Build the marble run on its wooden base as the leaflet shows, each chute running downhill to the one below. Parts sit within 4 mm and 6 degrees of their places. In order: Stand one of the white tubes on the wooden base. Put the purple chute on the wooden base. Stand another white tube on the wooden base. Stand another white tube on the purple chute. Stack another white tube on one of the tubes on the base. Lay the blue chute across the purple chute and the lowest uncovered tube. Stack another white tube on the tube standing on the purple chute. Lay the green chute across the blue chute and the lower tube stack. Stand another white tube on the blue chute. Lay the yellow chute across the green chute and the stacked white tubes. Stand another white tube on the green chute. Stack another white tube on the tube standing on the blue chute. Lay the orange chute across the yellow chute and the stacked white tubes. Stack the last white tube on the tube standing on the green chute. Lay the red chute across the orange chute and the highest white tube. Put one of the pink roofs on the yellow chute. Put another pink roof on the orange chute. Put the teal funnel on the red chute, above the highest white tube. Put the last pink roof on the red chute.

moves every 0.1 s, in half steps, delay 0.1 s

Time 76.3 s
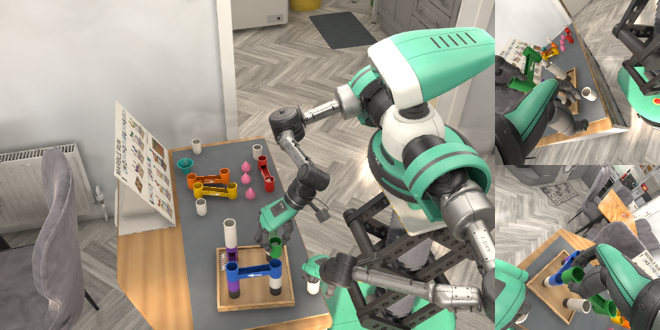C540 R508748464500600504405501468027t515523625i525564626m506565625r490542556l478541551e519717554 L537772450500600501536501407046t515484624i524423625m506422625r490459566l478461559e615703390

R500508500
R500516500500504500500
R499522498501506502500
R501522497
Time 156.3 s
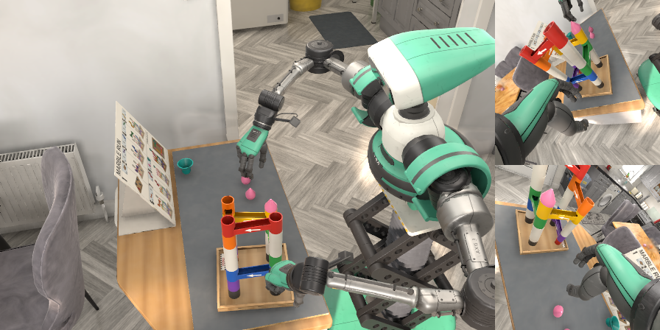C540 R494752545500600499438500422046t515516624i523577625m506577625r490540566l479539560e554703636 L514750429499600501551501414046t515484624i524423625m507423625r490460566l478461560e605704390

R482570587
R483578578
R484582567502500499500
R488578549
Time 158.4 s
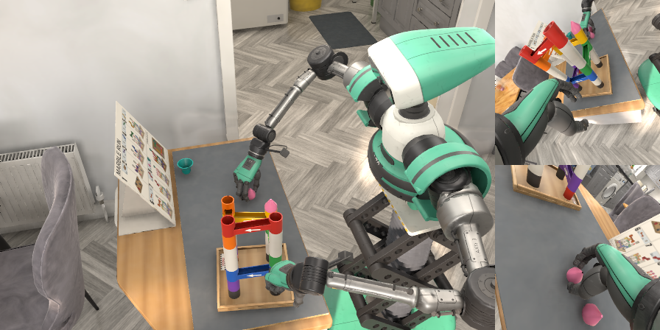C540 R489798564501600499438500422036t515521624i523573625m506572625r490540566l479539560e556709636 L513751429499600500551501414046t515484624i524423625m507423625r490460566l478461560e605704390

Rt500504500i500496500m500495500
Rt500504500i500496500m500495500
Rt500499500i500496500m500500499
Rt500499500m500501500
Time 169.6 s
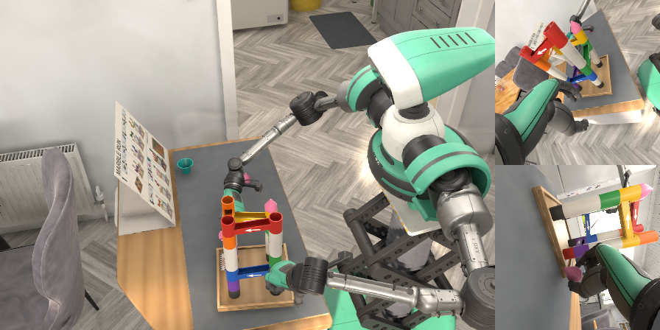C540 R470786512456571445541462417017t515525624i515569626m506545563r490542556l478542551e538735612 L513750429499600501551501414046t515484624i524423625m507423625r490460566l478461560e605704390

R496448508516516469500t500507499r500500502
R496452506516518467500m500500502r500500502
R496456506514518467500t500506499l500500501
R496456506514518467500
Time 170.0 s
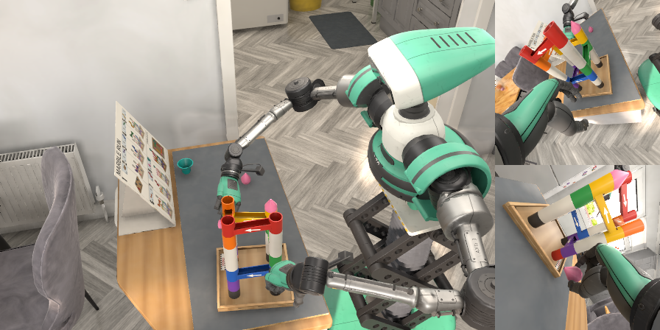C540 R470777514467585459524466409018t515525624i515570626m506545565r490542558l479541552e534723614 L513751429499600500551501414046t515484624i524423625m507423625r490460566l478461560e605704390

R496456506511518466500
R497454503509518465500e480454492
R497456503509516465500
R496454501507516466500
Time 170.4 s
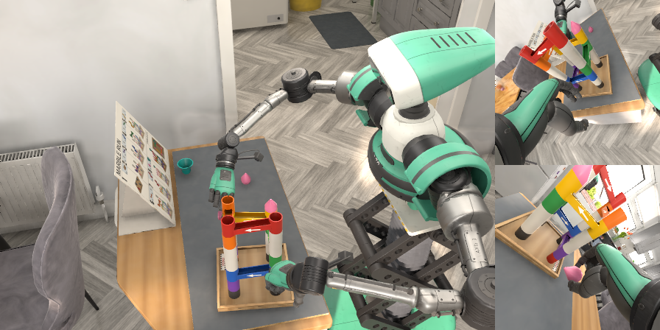C540 R470769516484594470505470405018t515525624i515570626m506545566r490542558l478541553e530714613 L513750429499600500551501414046t515484624i524423625m507423625r490460566l478461560e605703390

R498458501506518464500
R497456499504518464500
R496458499504516464500
R497458497502516465500
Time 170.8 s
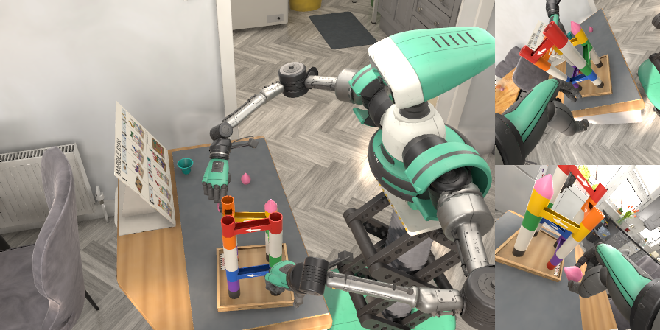C540 R470760516505597475487476404018t515525624i515570626m506545566r490542558l478541553e527709610 L513751429499600500551501414046t515484624i524423625m507423625r490460566l478461560e605704390

R496458495500518464500
R498458494498518465500e489480487
R499460496498516465500e488482485
R500462494496516465500e491486486
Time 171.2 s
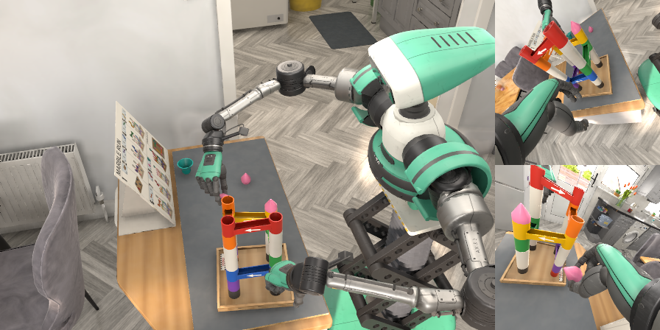C540 R470752515526593473470482406018t515525624i515570626m506545566r490542558l478541553e525706607 L513751429499600500551501414046t515484624i524423625m507423625r490460566l478461560e605704390

R499462492494518466500
R499462492494518466500
R500462489492516465500
R500464489490516465500
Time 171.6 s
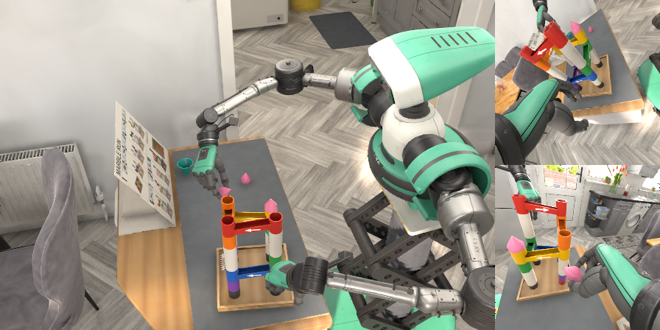C540 R471744513544583467455488412018t515525624i515570626m506545566r490542558l478541553e523704605 L514751429499600500551501414046t515484624i524423625m507423625r490460566l478461560e605704390

R502466487488518466500
R502466487486518467500
R503466484486518467500
R503468484485516469500
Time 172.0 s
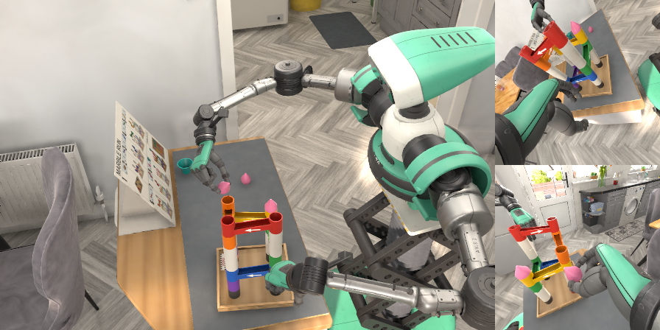C540 R472736510557568454442494419018t515525624i515570626m506545566r490542558l478541553e523705604 L513751429499600501551501414046t515484624i524423625m507423625r490460566l478461560e605704390

R504470482485518469500e504524505
R504472482483518470500e506534506
R506474481480518469500e509536507
R505472479478518469500e511534507
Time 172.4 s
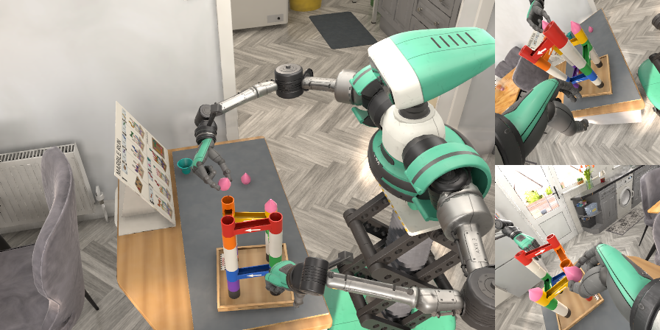C540 R473729506564549440432499427018t515525624i515570626m506545566r490542558l478541553e524711605 L513751429499600501551501414046t515484624i524423625m507423625r490460566l478461560e605704390

R508474476477516472500e513538506
R508476474478516474500e512540504
R508478469475518473500e514546504
R509480467476518475500e516550498
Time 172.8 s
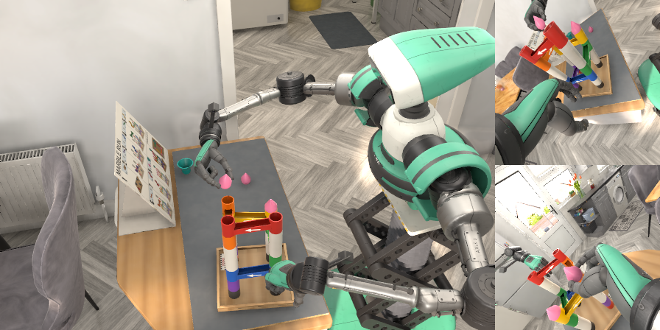C540 R474723500563526427424503435018t515525624i515570626m506545566r490542558l478541553e527719606 L514751429499600501551501414046t515484624i524423625m507423625r490460566l478461560e605704390

R511490466481514481500t501507499e512546492
R510498469488508490500t501506499e506532487
R505514479
R501516491
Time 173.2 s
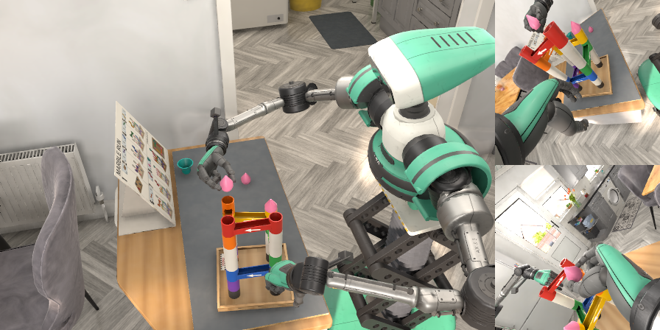C540 R476721494559509420419506441018t515525624i515570626m506545566r490542558l478541553e528726604 L514751429499600500551501414046t515484624i524423625m507423625r490460566l478461560e605704390

R500516500
hold
hold
hold
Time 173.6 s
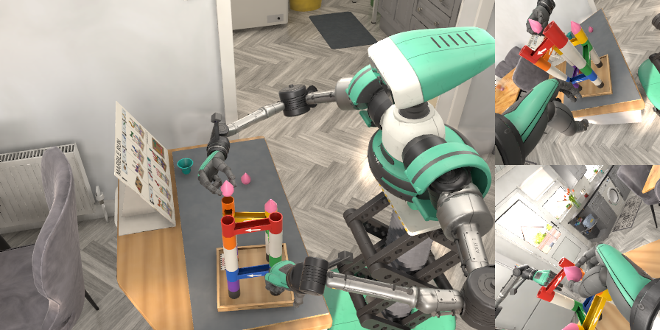C540 R476723493559509420419505441018t516525624i515570626m506545566r490542558l478541553e529727604 L513751429499600500551501414046t515484624i524423625m507423625r490460566l478461560e605704390

R500504500503500501500
R498508501507500502500
R498510501510500503500
R498510501510500503500
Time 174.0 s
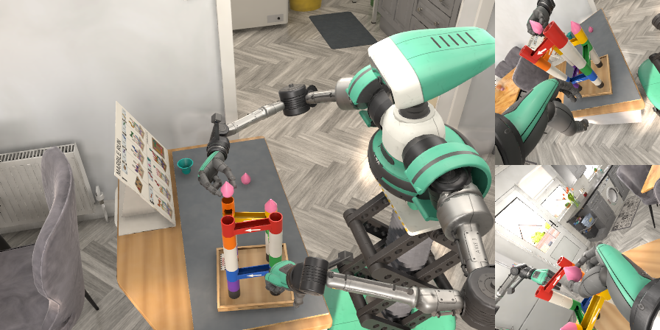C540 R476725493559513420419507441018t516525624i515570626m506545566r490542558l478541553e528725604 L513751429499600500551501414046t515484624i524423625m507423625r490460566l478461560e605704390

R498516501
R498520501505500502500
R500522500503500501500
R502518499
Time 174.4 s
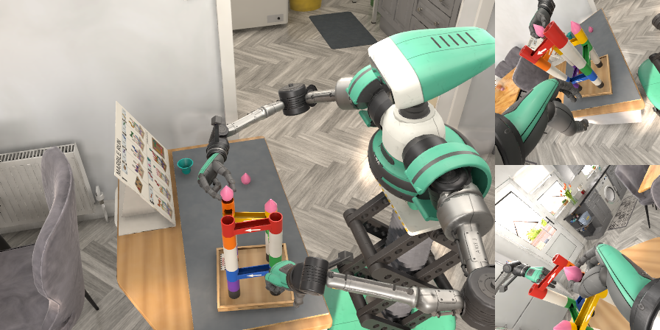C540 R475728493559517421419508442018t516525624i515570626m506545566r490542558l478541553e528726604 L513751429499600500551501414046t515484624i524423625m507423625r490460566l478461560e605704390

R502516499
R500512500
R500510500
R500510500
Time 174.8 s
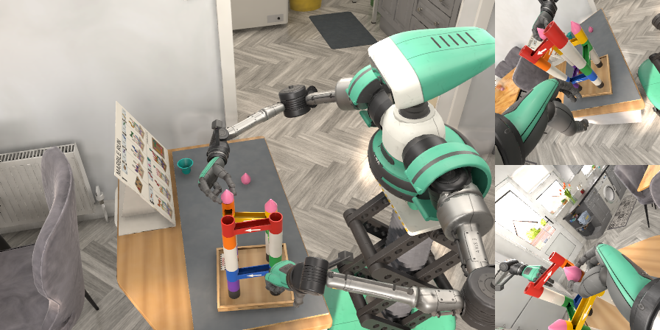C540 R475731493559516421419508442018t516525624i515570626m506545566r490542558l478541553e529727604 L513751429499600501551501414046t515484624i524423625m507423625r490460566l478461560e605704390

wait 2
Rt499508498
Rt500509498i501492498m500500499r500500499l500500499
Rt500507498i501493498
Rt500502500i500498500l501500500
R501500502t500499500i500501500m500500501r500500501l500500501
R501498502t500498500i500502500m500500501r500500501
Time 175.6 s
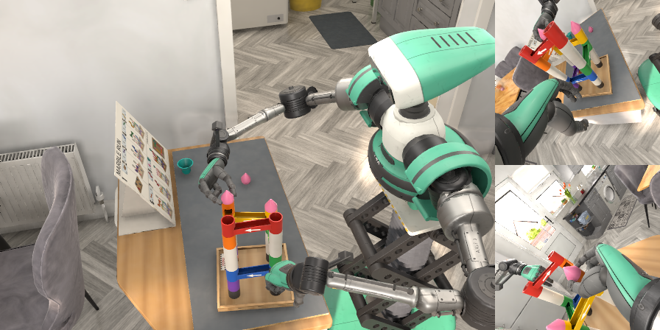C540 R475732493559516421419508442018t516524624i516570626m506545565r490542558l478541552e529728604 L514751429499600501551501414046t515484624i524423625m507423625r490460566l478461560e605704390

Rt500498500i500502500
R500496500t500497500i500502500
Rt500495500i500505500m500500501r500500501l501500501
R496494506t499491500i499509500m500499505r500498503l500500502
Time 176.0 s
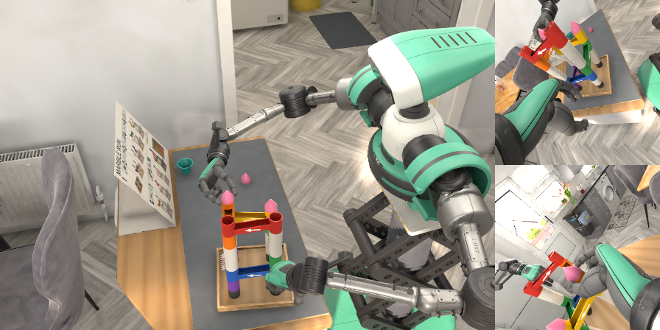C540 R475732494559516421419508442022t516522624i516572626m506545566r490542559l478541553e529727604 L513751429499600501551501414046t515484624i524423625m507423625r490460566l478461560e605704390

R490492514m500500506r500499504l501498503
R483488523i500504500m500500506r500499504l501498503
R479484531m500500504r500499504l501499503
R476484534l501499502
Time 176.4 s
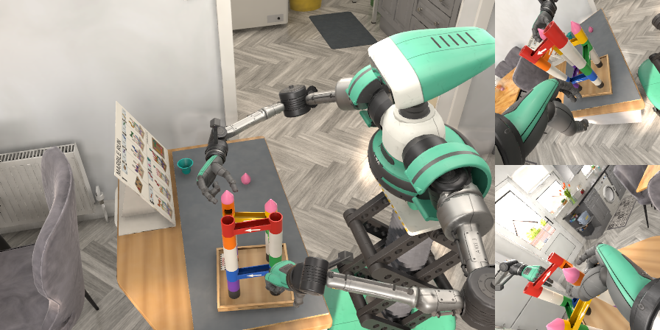C540 R473730497559516421419508442034t515514624i515580626m506544572r490541563l479539557e529726604 L513751429499600501551501414046t515484624i524423625m507423625r490460566l478461560e605704390

R478486533t500498500i500502500r500500502l500500502
R483494529t500493500i500507500m500500501l500500502e498488507
R487504528503502501500t500492500i500508500r500500501
R484516544509504507500
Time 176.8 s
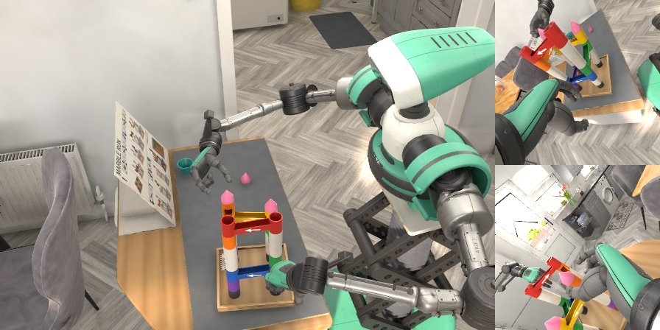C540 R469728503559517421419508442039t515510624i515584626m506544574r490540565l479539559e529724606 L513751429499600501551501414046t515484624i524423625m507423625r490460566l478461560e605704390

R477524561515508512500
R471528578522510515500
R470530583528512518500
R469530585530514519500
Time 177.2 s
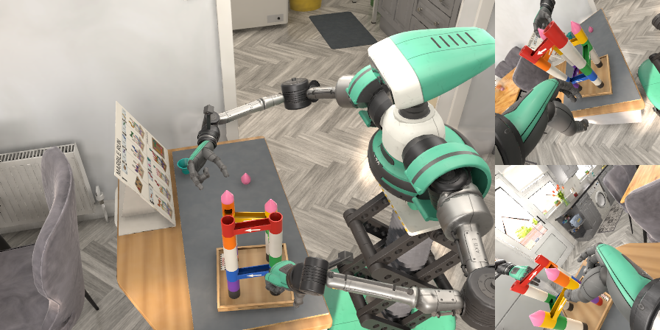C540 R463734516552531420415507448046t515505624i515588626m506544574r490540566l479539560e532722612 L513751429499600501551501414046t515484624i524423625m507423625r490460566l478461560e605704390

R470532583530514519500e520470538
R470532583532514518500
R470532583534514518500
R470532583533514516500
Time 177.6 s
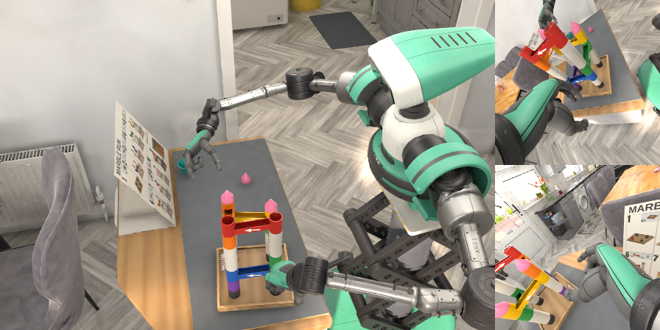C540 R456742533538554425409506458046t515505624i515588626m506544574r490540566l479539560e535716619 L513750429499600501551501414046t515484624i524423625m507423625r490460566l478461560e605704390

R469532581533512516500
R469534581533514514500
R471534580534514513500
R471534580534514513500
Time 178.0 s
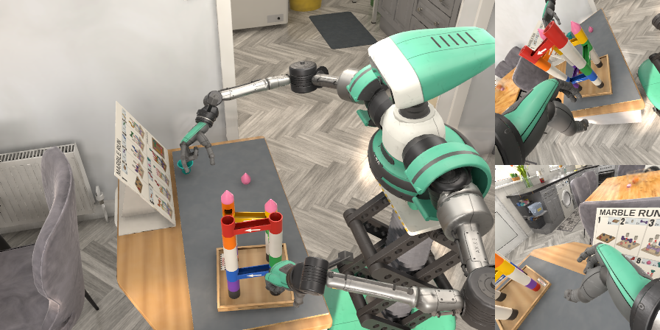C540 R449750550525573436405504468046t515505624i515588626m506544574r490540566l479539560e538713623 L513751429499600501551501414046t515484624i524423625m507423625r490460566l478461560e605704390

R471534578534514511500
R469536579536514511500e505486507
R469536579535514509500e499484504
R469536579535514509500
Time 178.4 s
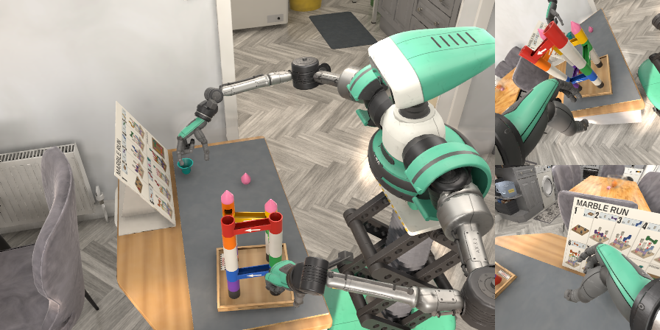C540 R442758567513588455402503478046t515505624i515588626m506544574r490540566l479539560e539711624 L513751429499600500551501414046t515484624i524423625m507423625r490460566l478461560e605704390

R470540577537514508500
R470540577537514508500
R469540575536514506500
R469542575536514504500
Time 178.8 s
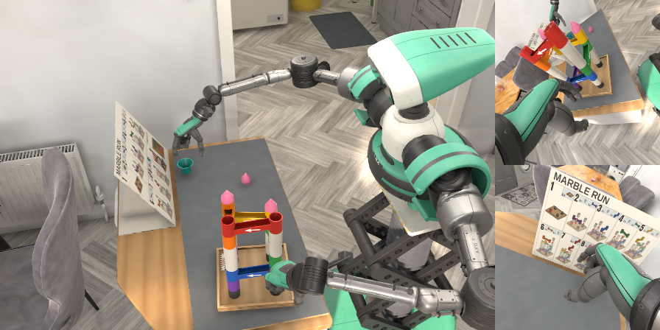C540 R435766584504597477401502488046t515505624i515588626m506544574r490540566l479539560e538711623 L513750429499600500551501414046t515484624i524423625m507423625r490460566l478461560e605704390

R470544570533512503500
R475544560527510503500
R481542547518506502500
R489534529509504501500
